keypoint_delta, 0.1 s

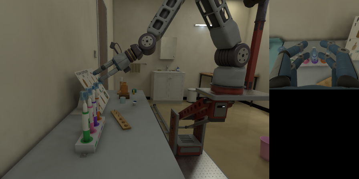R -156 75 635, -84 54 -4, -5 0 100, 31, tips 19 -24 147, 18 23 146, -18 18 145, -18 -19 145. Camera 347, 0 21 98, 100 -2 0

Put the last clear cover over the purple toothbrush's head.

R485499500501500494500500503t500500500i500501500m500483493r500518493
